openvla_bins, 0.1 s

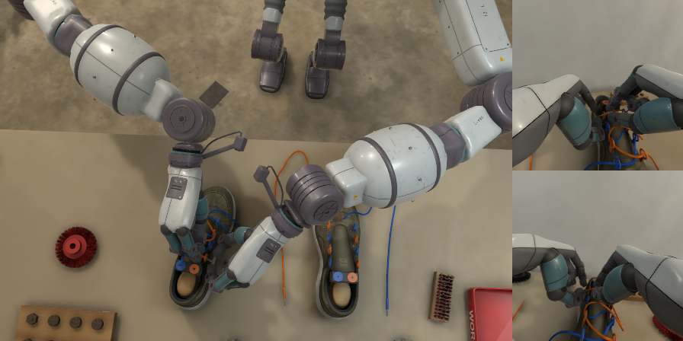R -116 156 890, 14 80 59, -38 59 -71, 0, tips 21 49 153, 25 68 156, 9 56 79. L -84 181 907, -66 23 71, 23 -85 48, 3, tips 24 -41 134, 27 -76 136, 9 -54 92. Base. Camera 1023, -1 -27 -96

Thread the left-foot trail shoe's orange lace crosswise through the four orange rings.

128 128 128 128 128 128 0 128 128 128 128 128 128 128 128 128 127 128 129 128 128 128 7 128 128 128 128 128 128 128 128 128 128 128 128
